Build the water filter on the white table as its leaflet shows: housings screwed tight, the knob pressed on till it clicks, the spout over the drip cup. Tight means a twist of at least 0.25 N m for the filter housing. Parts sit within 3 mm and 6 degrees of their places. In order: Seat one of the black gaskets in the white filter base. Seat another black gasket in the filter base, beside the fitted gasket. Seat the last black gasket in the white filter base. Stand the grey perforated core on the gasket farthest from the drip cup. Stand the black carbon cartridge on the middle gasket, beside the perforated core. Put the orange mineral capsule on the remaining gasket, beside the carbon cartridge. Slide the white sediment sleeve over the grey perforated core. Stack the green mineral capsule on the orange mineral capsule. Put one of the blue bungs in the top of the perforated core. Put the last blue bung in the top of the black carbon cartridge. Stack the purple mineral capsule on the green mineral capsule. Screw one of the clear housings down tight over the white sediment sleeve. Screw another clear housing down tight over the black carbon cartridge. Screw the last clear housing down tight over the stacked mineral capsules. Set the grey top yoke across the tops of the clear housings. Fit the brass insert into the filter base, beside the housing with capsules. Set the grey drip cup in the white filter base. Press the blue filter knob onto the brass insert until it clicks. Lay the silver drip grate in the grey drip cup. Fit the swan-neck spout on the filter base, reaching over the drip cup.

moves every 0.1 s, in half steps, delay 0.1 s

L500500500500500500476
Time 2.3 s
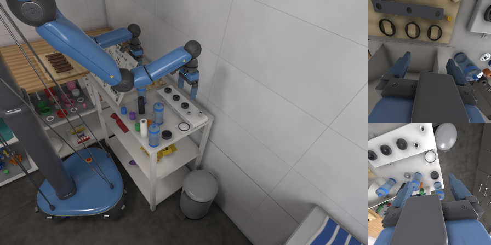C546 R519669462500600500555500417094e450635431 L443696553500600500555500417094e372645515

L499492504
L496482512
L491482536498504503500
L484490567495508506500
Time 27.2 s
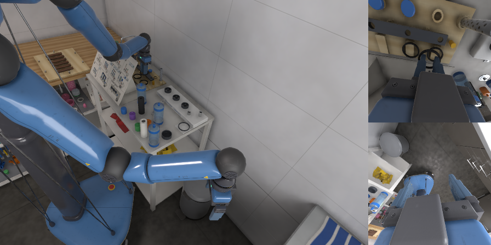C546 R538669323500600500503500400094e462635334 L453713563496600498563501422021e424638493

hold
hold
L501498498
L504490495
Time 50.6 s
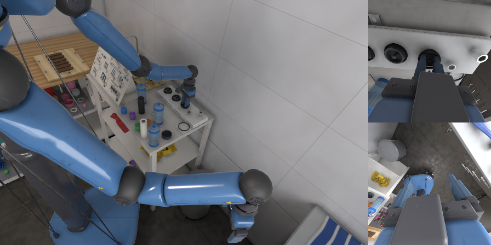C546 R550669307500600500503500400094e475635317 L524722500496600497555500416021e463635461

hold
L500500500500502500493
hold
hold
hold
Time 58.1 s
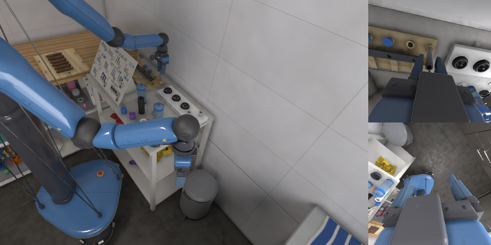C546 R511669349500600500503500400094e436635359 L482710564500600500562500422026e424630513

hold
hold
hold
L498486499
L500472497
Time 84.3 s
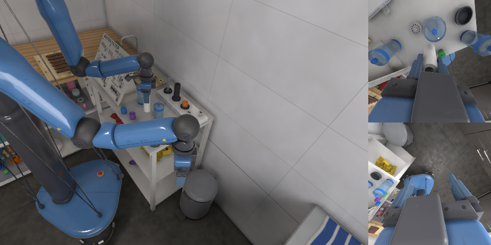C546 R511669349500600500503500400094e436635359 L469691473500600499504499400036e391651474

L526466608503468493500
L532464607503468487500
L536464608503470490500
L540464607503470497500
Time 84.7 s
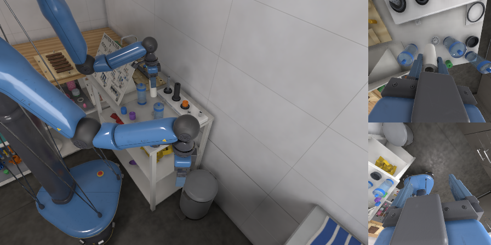C546 R511669349500600500503500400094e436635359 L476683497507600501528499404036e397650478

L544464605502472501500
L551464603500474500500
L556466596501480498500
L557470589503484500500
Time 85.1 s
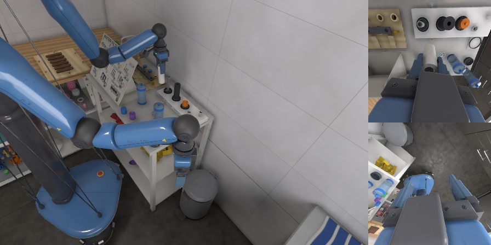C546 R511669349500600500503500400094e436635359 L486676520507600502547499412036e411645487

L548486572500490503500
L534504553498498506500
L519514531497500507500
L507514511497500507500
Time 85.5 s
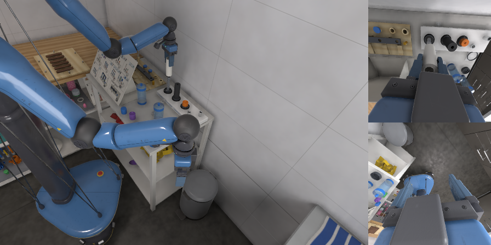C546 R511669349500600500503500400094e436635359 L495674534503600502552500415036e424637497

L500508500498500506500
hold
hold
hold
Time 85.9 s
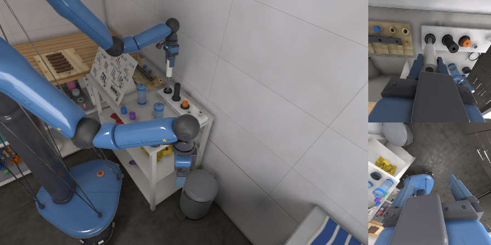C546 R511669349500600500503500400094e436635359 L496676535500600500552500415036e427635499

hold
hold
L500500500
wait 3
L500504500
L500510500
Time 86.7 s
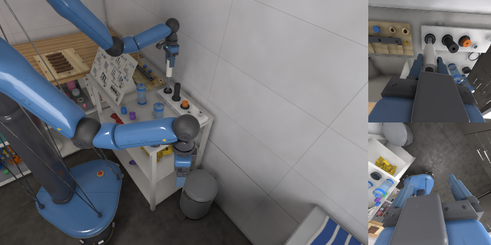C546 R511669349500600500503500400094e436635359 L496676535500600500552500415036e427635499

L498510499
L498510499
L500510500
L499510502
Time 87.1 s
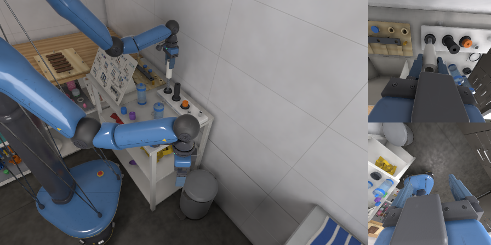C546 R511669349500600500503500400094e436635359 L496679535500600500552500415036e426635499

L499510502
hold
hold
hold
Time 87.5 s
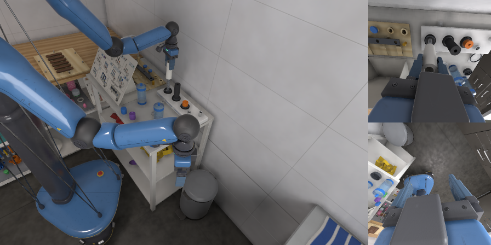C546 R511669349500600500503500400094e436635359 L496680535500600500552500415036e426635499

L500512500
L500530500
L498548499
L498562499
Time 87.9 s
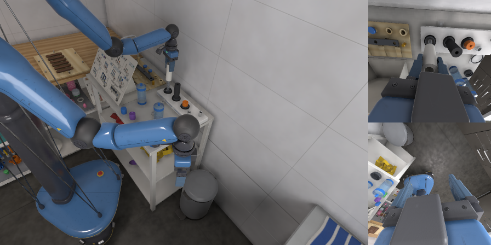C546 R511669349500600500503500400094e436635359 L496685535500600500552500415036e426636498

L500568500
L500568500
L500558500
L500546500
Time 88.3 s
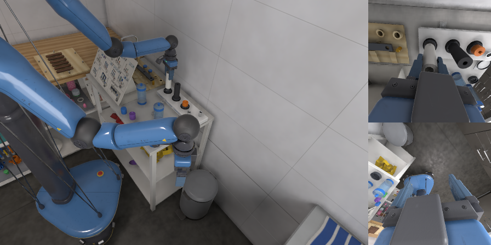C546 R511669349500600500503500400094e436635359 L496700535499600500552500415036e425636498

L500532500
L498518499500500500510
L498508499
L500504500
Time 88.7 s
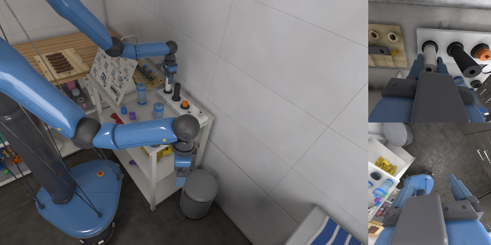C546 R511669349500600500503500400094e436635359 L496707535499600500552500415036e426635498

hold
hold
hold
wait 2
L500484500
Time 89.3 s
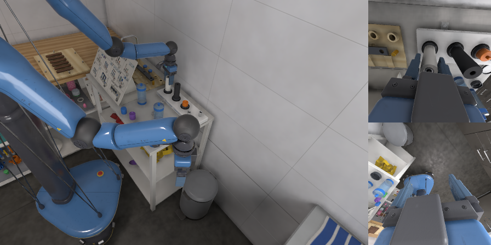C546 R511669349500600500503500400094e436635359 L496707535499600500552500415046e426635499

L500466500
L498450499
L497442495500502500505
L491450480501504498500
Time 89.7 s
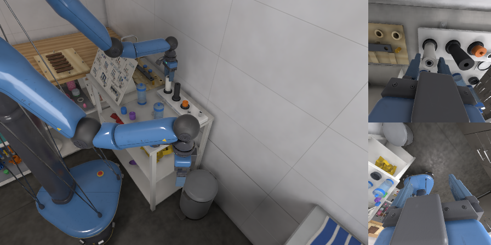C546 R511669349500600500503500400094e436635359 L496699535500600500552500415046e425636498

L481464459500508497500
L465484431500516497500
L456498408501524498500
L452508397503528497500
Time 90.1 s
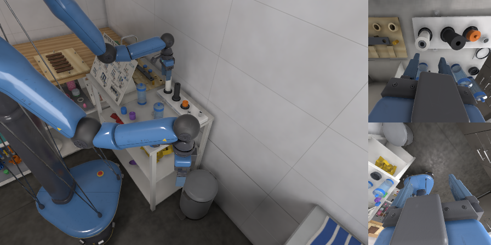C546 R511669350500600500503500400094e436635359 L490692523502600501544500410051e418641492

L453514396502532494500
L453518396501536496500
L453518398499536494500
L455518400499536494500
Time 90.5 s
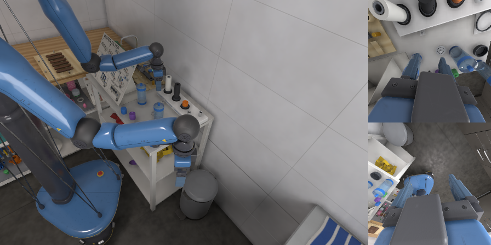C546 R511669349500600500503500400094e436635359 L480695500506600502520501402051e402649481

L453516398499536494500
L455516397499536494500
L453518396498532493500
L451520394497528495500
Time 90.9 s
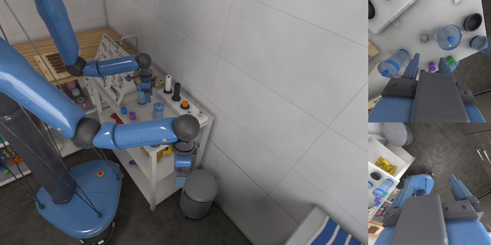C546 R511669349500600500503500400094e436635359 L470699477511599500492501400051e386652475

L453522398498524496500
L461528415498516499500
L468534431498508499500
L481532457
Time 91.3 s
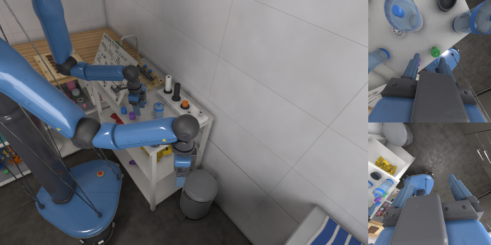C546 R511669349500600500503500400094e436635359 L460704457513599498477501403051e375652475

L491526480
L498516493
hold
hold
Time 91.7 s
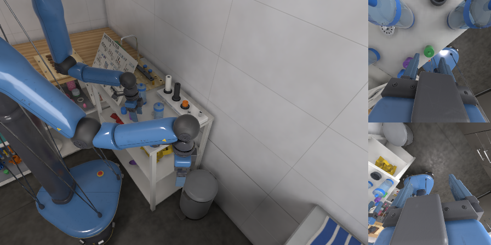C546 R511669349500600500503500400094e436635359 L458709452514599497477500403051e373652476

hold
R500504500 L500504500
R500516500e500518500 L500516500e500518500
R500530500e500534500 L500530500e500534500
R500534500e500538500 L500534500e500538500
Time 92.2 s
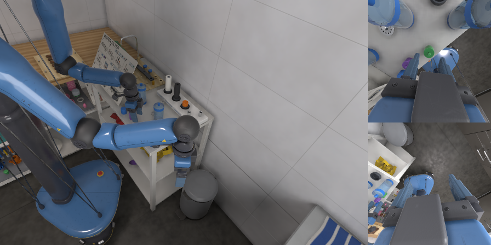C546 R511671349500600500503500400094e436636359 L458711452514599497477500403051e373653476

R500526500e500528500 L500526500e500528500
R500512500 Le500514500
hold
hold
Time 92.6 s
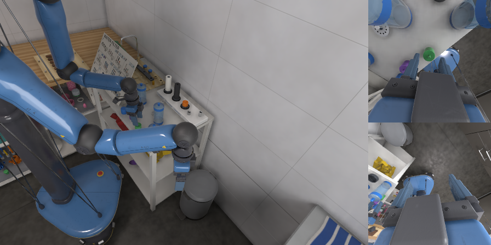C546 R511676349500600500503500400094e436642359 L458716452514599497477500403051e373660476

hold
hold
L502514501
L502528501
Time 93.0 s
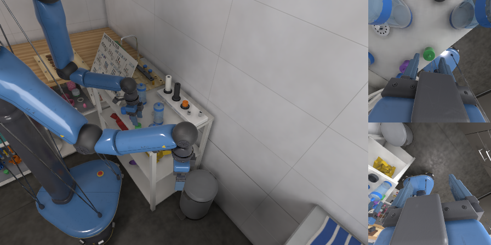C546 R511676349500600500503500400094e436642359 L458716452514599497477500403051e373659476

L500540500
L500548500
L500540500
L500522500500502500473
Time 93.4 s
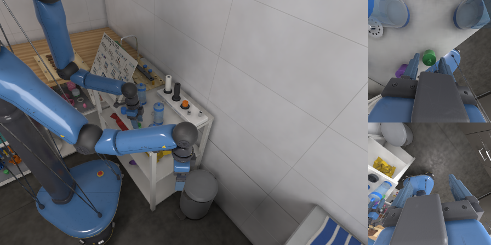C546 R511676349500600500503500400094e436642359 L459725452513599497477500403051e374659476

L500510500
hold
L498502499
hold
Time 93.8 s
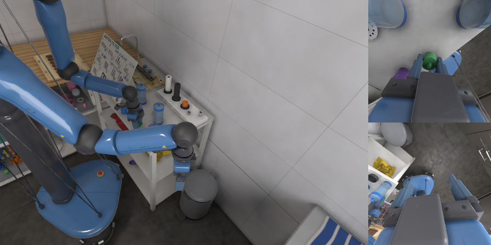C546 R511676349500600500503500400094e436642359 L459728452513599497476500403036e374659476

hold
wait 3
L500486503
L502472507500498500500
L509460527500496500500
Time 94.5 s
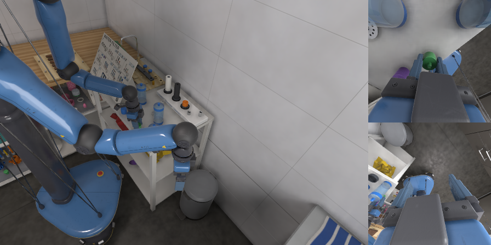C546 R511676349500600500503500400094e436642359 L459727453513599497476500403036e374659476

L517456552500494500500
L528460577500490500500
L538466597500488500500
L548470603500484500500
